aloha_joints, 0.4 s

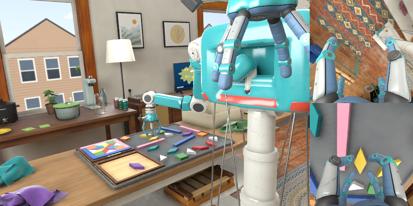R joints -23 18 56 98 28 -101 69, 31 -639 52, 1 0 -100, -56 -83 -1, 44, tips 0 -29 123, 29 0 123, 0 29 123, -29 0 123. L joints 86 55 -62 75 -85 105 -52, 497 292 448, 0 1 -100, -1 -100 -1, 126, tips 0 73 123, 73 0 123, 0 -73 123, -73 0 123. Torso joints 589. Base. Camera 804 466 479, -58 -79 -18, -80 60 -7
[1.508, 0.961, -1.081, 1.302, -1.487, 1.835, -0.906, 1.00, 0.000, 0.073, 0.123, 0.073, 0.000, 0.123, 0.000, -0.073, 0.123, -0.073, 0.000, 0.123, -0.398, 0.312, 0.983, 1.714, 0.494, -1.759, 1.209, 0.35, 0.000, -0.029, 0.123, 0.029, 0.000, 0.123, 0.000, 0.029, 0.123, -0.029, 0.000, 0.123, 0.589, 0.000, 0.000, 0.000]

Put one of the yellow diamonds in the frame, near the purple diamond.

[1.509, 0.961, -1.081, 1.302, -1.488, 1.835, -0.905, 1.00, 0.000, 0.073, 0.123, 0.073, 0.000, 0.123, 0.000, -0.073, 0.123, -0.073, 0.000, 0.123, -0.400, 0.294, 0.982, 1.690, 0.481, -1.725, 1.205, 0.36, 0.000, -0.030, 0.124, 0.029, 0.000, 0.123, 0.000, 0.029, 0.123, -0.029, 0.000, 0.123, 0.589, 0.000, 0.000, 0.000]
